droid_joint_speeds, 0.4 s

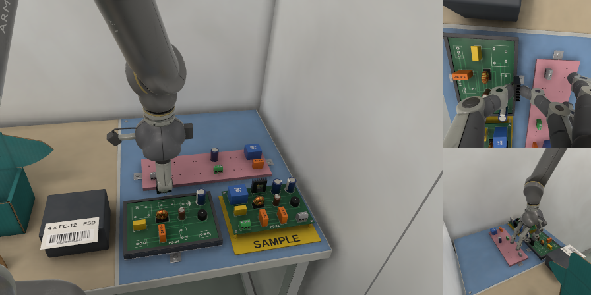R joints 20 29 0 121 -4 31 -39, 501 -152 82, 6 1 -100, 99 14 6, 6, tips 0 -16 175, 30 97 175, 0 13 178, -30 99 175. Torso joints 830. Base. Camera -66 -209 633, 77 -10 -63, -8 -100 6

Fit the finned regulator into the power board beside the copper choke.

[0.06, 0.00, 0.01, 0.10, 0.04, -0.12, -0.04, 1.00, 0.000, 0.000, 0.000, 0.000, -0.003, 0.002, 0.000, 0.000, 0.000, 0.000, -0.005, 0.000, 0.000, 0.000, 0.000, 0.000]
